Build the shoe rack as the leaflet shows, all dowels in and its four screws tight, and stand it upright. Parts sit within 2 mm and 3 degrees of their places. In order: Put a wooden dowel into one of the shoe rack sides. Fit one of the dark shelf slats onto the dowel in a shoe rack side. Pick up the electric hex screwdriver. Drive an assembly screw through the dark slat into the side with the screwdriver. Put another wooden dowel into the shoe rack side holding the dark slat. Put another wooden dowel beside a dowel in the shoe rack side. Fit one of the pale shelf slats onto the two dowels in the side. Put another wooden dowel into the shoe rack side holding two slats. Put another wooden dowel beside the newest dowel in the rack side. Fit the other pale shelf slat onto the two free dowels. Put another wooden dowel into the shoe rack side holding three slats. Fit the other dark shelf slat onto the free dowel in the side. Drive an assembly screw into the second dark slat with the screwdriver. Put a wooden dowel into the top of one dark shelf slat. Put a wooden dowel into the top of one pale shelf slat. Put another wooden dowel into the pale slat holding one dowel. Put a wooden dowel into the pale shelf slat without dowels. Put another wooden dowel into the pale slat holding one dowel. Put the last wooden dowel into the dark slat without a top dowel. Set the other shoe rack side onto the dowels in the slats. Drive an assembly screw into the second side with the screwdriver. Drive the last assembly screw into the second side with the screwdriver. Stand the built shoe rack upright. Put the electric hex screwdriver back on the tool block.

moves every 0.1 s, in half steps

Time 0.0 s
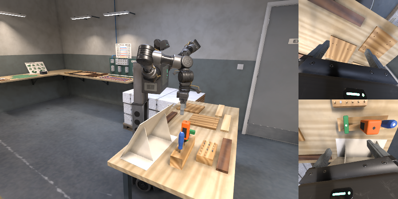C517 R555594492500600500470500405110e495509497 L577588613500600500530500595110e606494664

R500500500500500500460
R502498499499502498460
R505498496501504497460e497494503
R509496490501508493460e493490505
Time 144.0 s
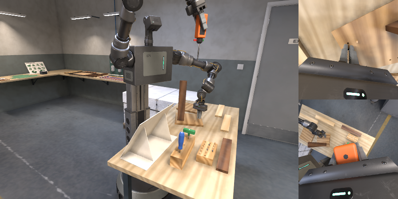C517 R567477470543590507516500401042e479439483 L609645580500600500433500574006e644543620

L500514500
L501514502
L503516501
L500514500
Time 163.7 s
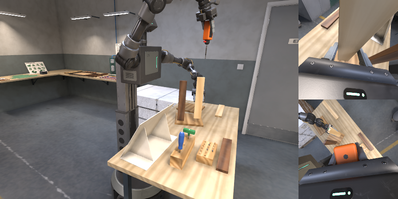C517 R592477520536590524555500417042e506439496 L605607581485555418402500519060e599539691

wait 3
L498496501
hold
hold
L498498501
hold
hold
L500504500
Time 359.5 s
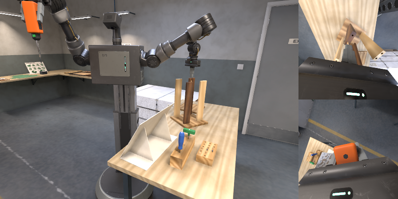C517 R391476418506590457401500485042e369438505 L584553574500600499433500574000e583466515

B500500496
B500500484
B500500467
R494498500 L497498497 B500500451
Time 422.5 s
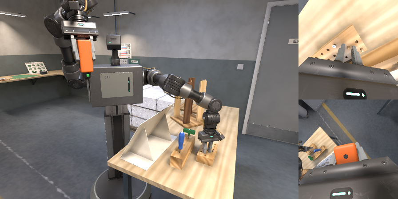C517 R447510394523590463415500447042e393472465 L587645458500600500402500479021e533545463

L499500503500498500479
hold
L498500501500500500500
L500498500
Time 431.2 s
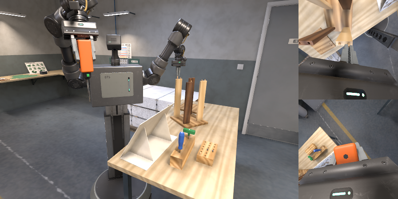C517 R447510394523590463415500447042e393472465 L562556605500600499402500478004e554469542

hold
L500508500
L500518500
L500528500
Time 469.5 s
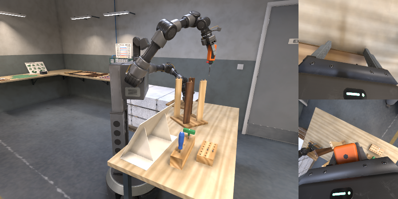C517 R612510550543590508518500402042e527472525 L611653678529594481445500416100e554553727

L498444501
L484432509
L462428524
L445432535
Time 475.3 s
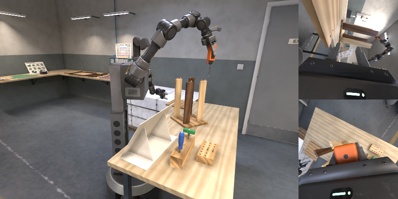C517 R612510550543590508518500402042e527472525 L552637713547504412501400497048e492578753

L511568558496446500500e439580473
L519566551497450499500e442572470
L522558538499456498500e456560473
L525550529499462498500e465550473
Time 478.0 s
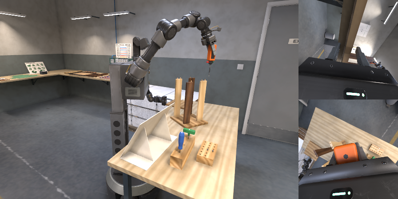C517 R612510550543590508518500402042e527472525 L569655720584499445499400501048e483598744

L553500465
L542500472
L532498478
L520500485
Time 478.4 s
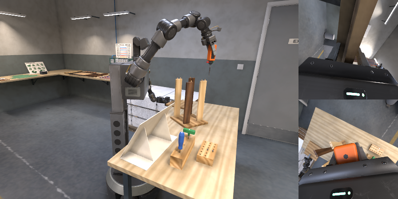C517 R612510550543590508518500402042e527472525 L578655714584499445499400501048e488599743

L513500490
L507500495
L504498498
hold
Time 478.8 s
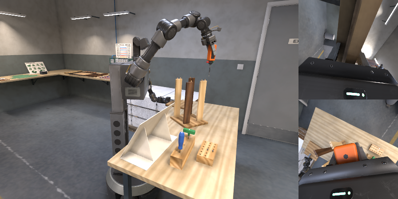C517 R612510550543590508518500402042e527472525 L580655713584499445499400501048e489600743

L500498500500500500460
L498498501500500500460
L498500501500500500460
L500500500500500500472
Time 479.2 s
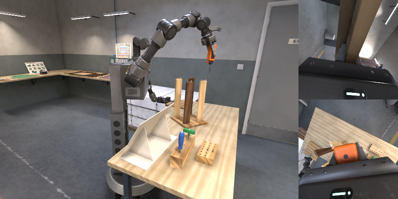C517 R612510550543590508518500402042e527472525 L580655713584500445500400500017e489599743

hold
hold
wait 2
L500492500
L499486498500500500500
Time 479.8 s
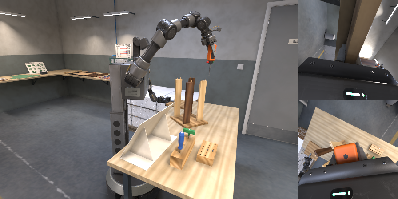C517 R612510550543590508518500402042e527472525 L580655713584500445500400500017e489599744

L499472498
L499460498
L500454500
L499454498498502494500
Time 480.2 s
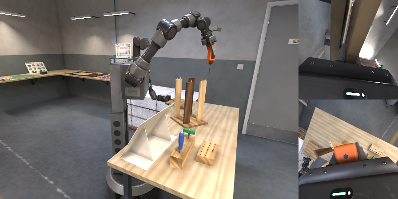C517 R613510550543590508518500402042e527472525 L580650713584502445502400499017e489592747

L499460498
L499466498
L497476499
L498480501
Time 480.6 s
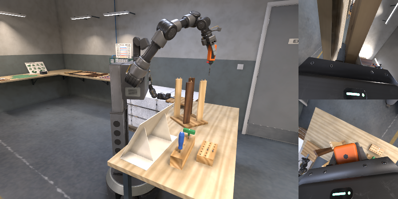C517 R613510550543590508518500402042e527472525 L580644713583501445501400499017e490587750

hold
hold
hold
L499496498498500494500
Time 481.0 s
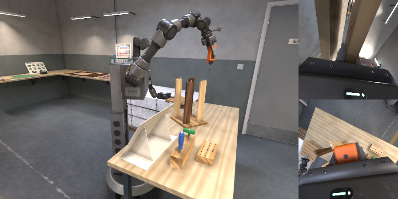C517 R613510550543590508518500402042e527472525 L580643713583501445501400499017e490586750

hold
R497494499 L499492498
R497484499e499488503 L499480498e503482503
R497470499e498472501 L497466499e503468501
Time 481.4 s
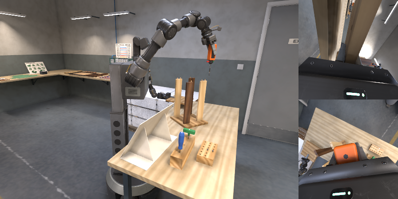C517 R613508550543590508518500402042e527471525 L580641713583500445500400500017e490586750

R495454498e499458503 L500452500e501456502
R495442498e498454512 L497442499e499450503
R495442498e498454512 L499440498e499448503
R497448499e499454507 L499446498e496452502
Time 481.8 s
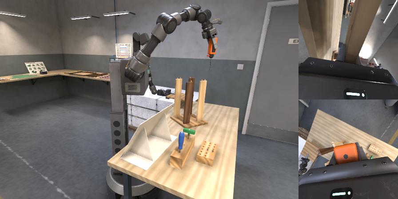C517 R612499550543590508518500402042e527463527 L580632714583500445500400499017e491576751

R497454499e500456500 L499454498e496460500
R499454498e500456500 L499452498e497458499
R497454497e501456497 L497452497e497458499
R497452497e500454500 L499450498e497456499
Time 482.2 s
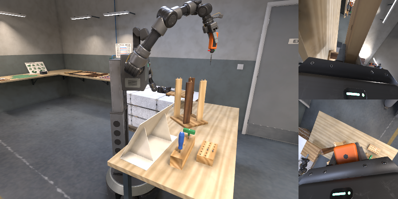C517 R613490550543590508518500402042e527454527 L580623713583500445500400499017e491567751

R495452498e500454500 L499450498e496458500
R497454499e499454498 L499452498e497458499
R497454499e499454498 L497452499e497458499
R497458497e500456496 L497456499e497462497
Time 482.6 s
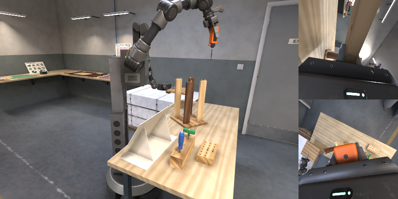C517 R613480550543590508518500402042e527445527 L580613713583500445500400499017e491558750

R497468497e501458487 L499464498e496470495
R497482497e501476487 Le495488493
hold
L499496498497498497500
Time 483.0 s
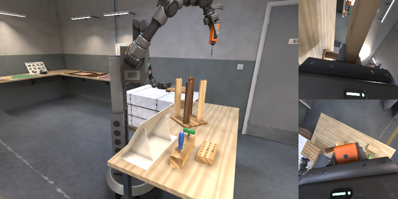C517 R613477550543590508518500402042e527440525 L580611713583500445500400499017e490554750

hold
L498494501
hold
B498500500
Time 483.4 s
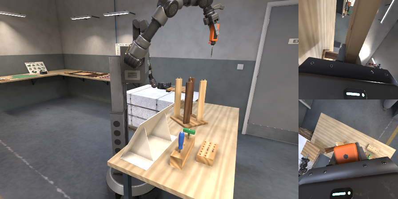C517 R613477550543590508518500402042e527440525 L580611714584500445500400500017e490555750

B491500500
B481500500
B470500499
B460500499
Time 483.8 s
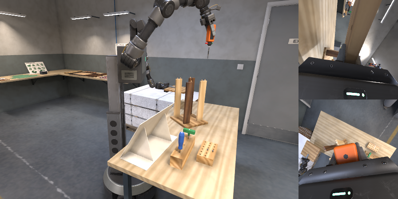C517 R607478551542590508518500402042e520440526 L574611714584500445500400500017e483555750

B452500499
B444500499
B439500498
B433500498
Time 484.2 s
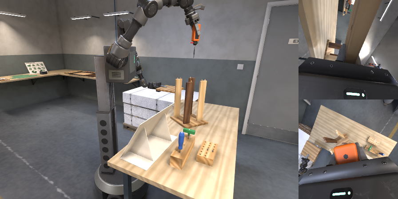C517 R579478553543590508518500402042e496440528 L547611716583500445500400500017e460555752

B432500499
B431500499
B432500499
B436500498
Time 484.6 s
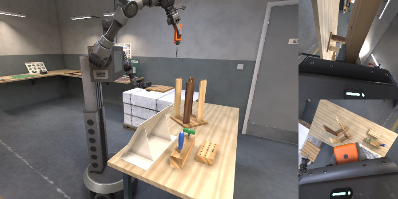C517 R549477555543590508518500402042e467440530 L517611719583500445500400500017e432555755

R501500497 B441500499
B448500499
B455500499
B464500499
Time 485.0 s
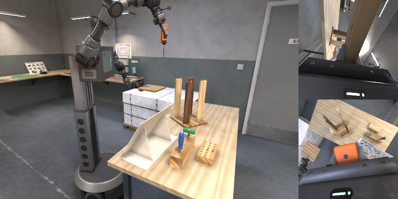C517 R529477557543590507517500401042e444440532 L498611720583500444500400500017e409555757

B474500500
B485500500
B495500497
B500500484
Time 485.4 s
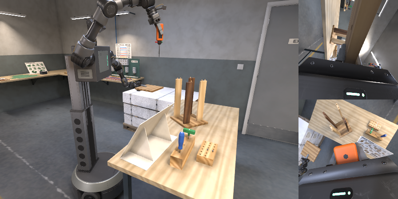C517 R521477557543590507517500401042e436440533 L491610721583500444500400500017e402554758

B501500466
R499498492 L503494492498502496500 B500500451
B500500446
R487494490 B500500449
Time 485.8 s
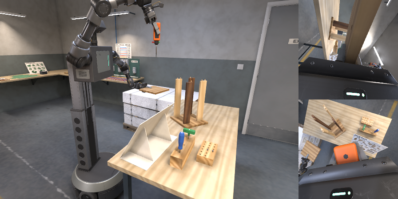C517 R515478538543590502504500400042e427440525 L506611704575500433500400500017e421555753

B500500462
B500500482
R502498510 L499498507
hold
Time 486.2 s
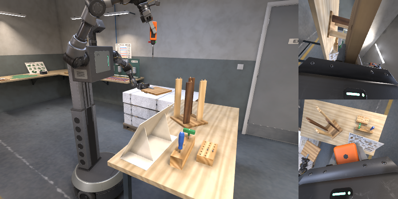C517 R510478528543590499497500400042e420440521 L512611694570500428500400500017e432555749

R496496506
hold
hold
hold
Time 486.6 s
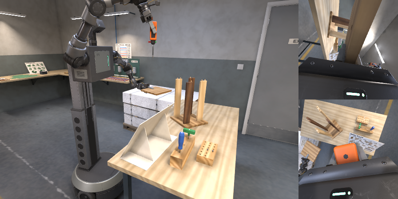C517 R509477528544590499497500400042e421440522 L511610695570500429500400500017e431555749

hold
hold
hold
hold
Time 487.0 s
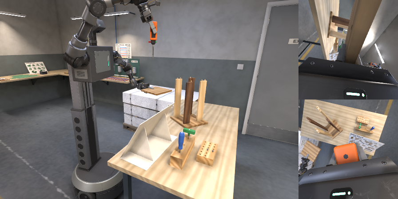C517 R510477529543590499498500400042e421440522 L512611695570500429500400500017e431555749

L502496499498498496500
L508496503502496495500
L517496510506494493500
L527496517510492492500
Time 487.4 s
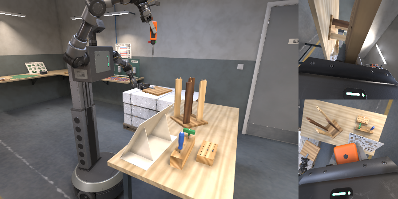C517 R510477528544590499497500400042e421440522 L514611696572501431498400496017e432555749

L540494525515486489500
L555490529521482487500
L569480526527480487500
L575472519533478486500
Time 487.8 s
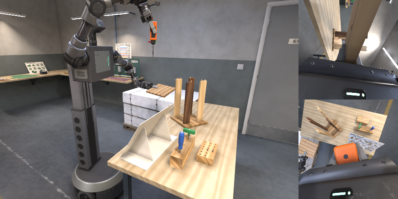C517 R510477529544590499497500400042e421440522 L526610702581508441493403478017e434552749

L583458507540478486500
L587448497542480487500
L587434480545484488500
L581426467546486490500
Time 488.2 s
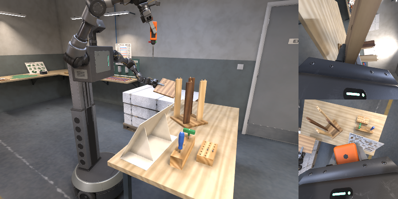C517 R510477529543590499497500400042e421440522 L544600700588519458493415448017e441544750

L574418454545490493500
L570414443543494493500
L564412435543496493500
L558410431541498494500
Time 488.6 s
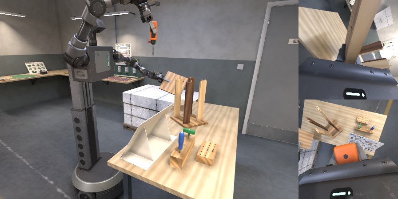C517 R510477529544590499497500400042e421440522 L556588691591529469496433426017e447541748

L554408426541502494500
L551410423539504495500
L546414418539504495500
L544412417541504494500
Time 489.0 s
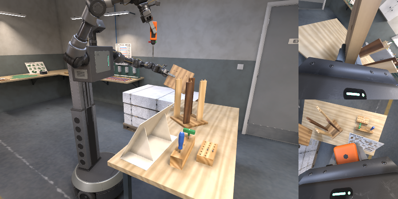C517 R510477529544590499497500400042e421440522 L567572677590537478495458409017e460544740

L540412414541506494500
L540412412543508493500
L537414411543508495500
L535416410545508494500
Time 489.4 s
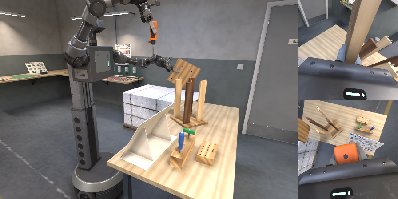C517 R510477529543590499497500400042e421440522 L576554658589543488491492401017e479543723

L532418409545508493500
L529422406546508492500
L527426407549508493500e567440384
Re500500500 L522432407551508492500e556434384
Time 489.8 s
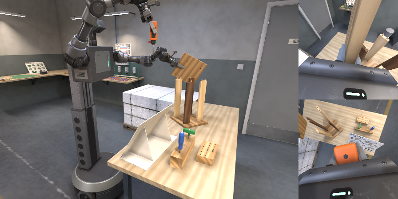C517 R510478528543590499497500400042e421440522 L583541640590544498485526405017e495533699

L520442412551508492500
L516448411553508491500
L512464417551506492500
L510472418552504490500
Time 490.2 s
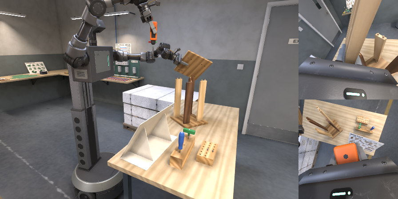C517 R510477528543590499497500400042e421440522 L587532623591539510483559421017e502522678

L505484422552502490500
L501494424552500490500
L495508429552498490500
L491520430552498490500
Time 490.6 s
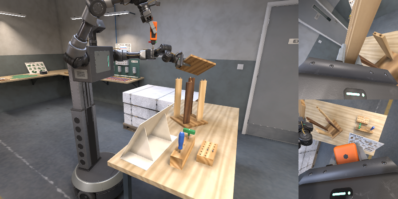C517 R510477528543590499497500400042e421440522 L588533608593528523487584448017e503515658

L486534434552496490500
L481546439549494488500
L475556445547492487500
L474560452541490490500
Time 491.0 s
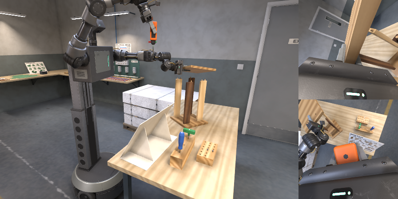C517 R510477528543590499497500400042e421440522 L585542596593513535495597478017e499517638

L475560460535490490500
L476552469529492490500
L480540478521494494500
L484526487516496496500
